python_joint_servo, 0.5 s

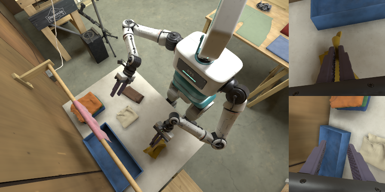R joints 92 67 -87 131 52 -73 -22, 522 -250 289, 71 2 -70, -70 -3 -71, 50. L joints 33 27 -55 117 4 -92 58, 524 129 116, 69 7 -72, 4 -100 -5, 9. Torso joints 403. Base. Camera 611 214 1152, -24 -35 -91, -78 62 -4
right.servo_j([1.602, 1.161, -1.513, 2.285, 0.915, -1.280, -0.390])
right.gripper.move(0.050)
left.servo_j([0.570, 0.467, -0.953, 2.037, 0.067, -1.602, 1.014])
left.gripper.move(0.009)
torso.move(0.403)
base.move(0.000, 0.000, 0.000)

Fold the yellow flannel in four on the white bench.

right.servo_j([1.603, 1.161, -1.513, 2.285, 0.915, -1.281, -0.391])
left.servo_j([0.664, 0.444, -0.872, 2.073, 0.176, -1.700, 0.964])
left.gripper.move(0.005)
